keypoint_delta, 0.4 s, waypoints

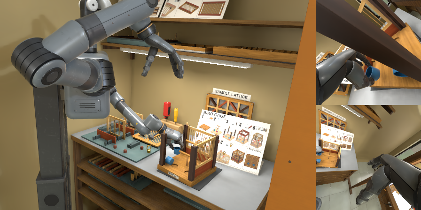R 21 147 875, 0 100 0, 98 0 21, 96, tips 17 -13 122, 29 106 123, 6 107 125, -18 107 121. L 149 659 1343, 31 92 25, -93 24 29, 18, tips 14 -22 123, 26 -70 124, 6 -44 64, -13 -41 57. Camera 1588, 2 29 96, 100 -6 0

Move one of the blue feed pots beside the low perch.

R500500500t500500500i500500500m500500500r500500500 L488475501524496488494502491t508466488i497531487m500499498r500499499
